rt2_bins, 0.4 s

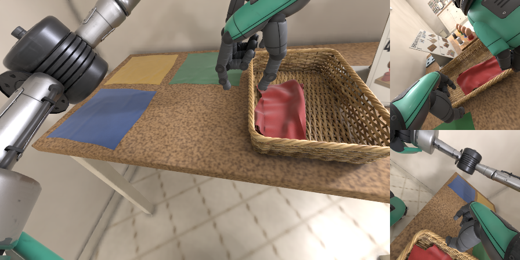R 493 60 939, 0 1 -100, -14 99 1, 28, tips 15 17 125, 16 77 126, 6 44 74, -10 40 66, -22 39 60. L 663 79 941, 0 0 -100, -15 99 0, 31, tips 15 -15 124, 15 -79 126, 6 -43 74, -10 -40 66, -22 -39 60. Base. Head 22 28. Camera 242 34 1097, 59 33 -73, 35 -93 -14

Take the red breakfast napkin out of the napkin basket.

0 132 91 123 126 128 128 180 128 128 128 127 128 128 128 128 128 128 128 128 128 128 128 130 92 122 128 128 128 172 128 128 128 128 128 128 128 128 128 128 128 128 128 128 128 128 128 128 128 128
